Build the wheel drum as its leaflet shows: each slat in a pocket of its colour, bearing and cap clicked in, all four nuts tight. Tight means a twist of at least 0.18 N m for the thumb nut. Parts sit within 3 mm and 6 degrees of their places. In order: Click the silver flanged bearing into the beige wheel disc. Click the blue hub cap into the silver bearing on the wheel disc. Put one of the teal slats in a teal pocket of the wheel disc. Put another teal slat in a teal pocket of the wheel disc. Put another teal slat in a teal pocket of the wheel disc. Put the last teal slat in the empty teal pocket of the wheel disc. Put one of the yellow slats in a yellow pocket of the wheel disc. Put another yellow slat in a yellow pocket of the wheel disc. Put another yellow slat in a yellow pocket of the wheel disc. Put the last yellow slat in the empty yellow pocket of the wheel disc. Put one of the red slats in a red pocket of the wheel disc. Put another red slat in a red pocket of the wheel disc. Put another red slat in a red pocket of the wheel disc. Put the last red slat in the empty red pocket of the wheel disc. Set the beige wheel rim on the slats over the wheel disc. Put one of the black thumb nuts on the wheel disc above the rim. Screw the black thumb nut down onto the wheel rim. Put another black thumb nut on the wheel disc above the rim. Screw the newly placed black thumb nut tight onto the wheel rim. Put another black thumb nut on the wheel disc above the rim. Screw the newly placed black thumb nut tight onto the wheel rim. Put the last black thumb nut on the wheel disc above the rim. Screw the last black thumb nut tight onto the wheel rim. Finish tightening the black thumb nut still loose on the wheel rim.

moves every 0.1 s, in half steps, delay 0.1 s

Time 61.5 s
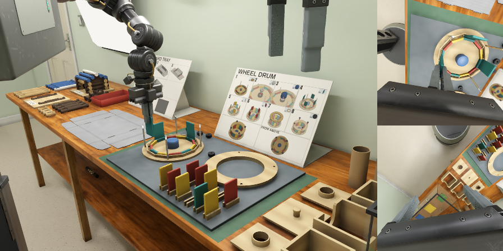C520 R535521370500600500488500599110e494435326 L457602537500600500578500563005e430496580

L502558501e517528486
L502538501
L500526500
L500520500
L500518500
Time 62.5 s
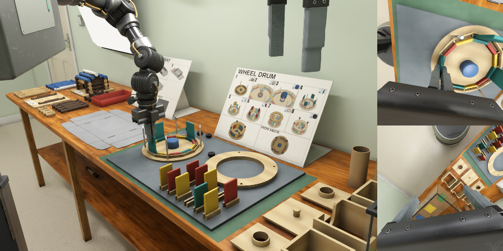C520 R535521370500600500488500599110e494435326 L457618537500600500578500563007e434505576

hold
L500496500
L500478500
L500454500
L502426497
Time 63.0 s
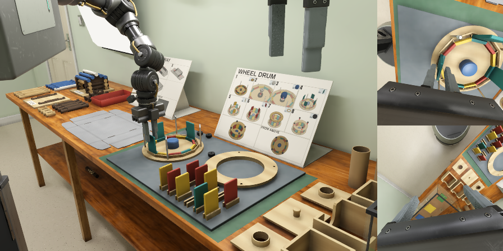C520 R535521370500600500488500599110e494435326 L457616537500600500578500563022e434504576

L505408487500506500500
L522424457500522500500e537470491
L537454425501538503500e584494469
L551484405501548503500e612514446
L554500398500552500500e617520430
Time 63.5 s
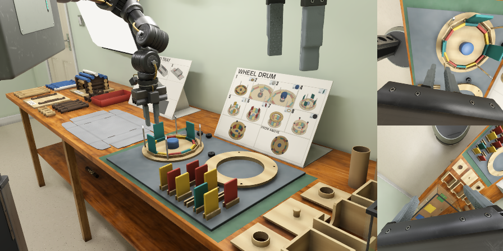C520 R534521370500600500488500599110e494435326 L462599526500600500588500547022e439497576

L554508395500554500500e613524421
L551508396500554500500e603526413
L548506396500552500500e594522408
L550506397500552500500e587514404
L553506397500552500500e579512399
